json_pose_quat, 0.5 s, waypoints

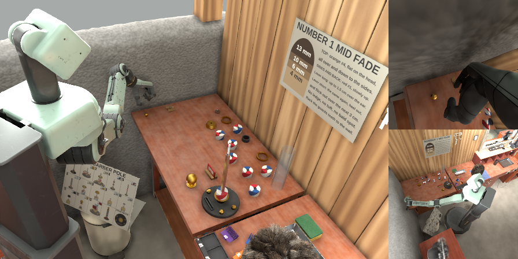R 767 317 847, -2 -31 -95, 100 -4 -1, 17, tips 22 31 128, 23 82 130, 7 52 89, -13 48 79. Base. Camera -323 -575 1836, 68 37 -64, 51 -86 5
{"arm": {"position": [0.767, 0.317, 0.847], "rotation": [0.107, 0.712, 0.684, -0.117], "gripper": 0.017, "thumb": [0.022, 0.031, 0.128], "index": [0.023, 0.082, 0.130], "middle": [0.007, 0.052, 0.089], "ring": [-0.013, 0.048, 0.079]}, "base": [0.000, 0.000, 0.000]}

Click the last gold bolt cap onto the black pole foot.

{"arm": {"position": [0.768, 0.317, 0.799], "index": [0.022, 0.082, 0.130]}}
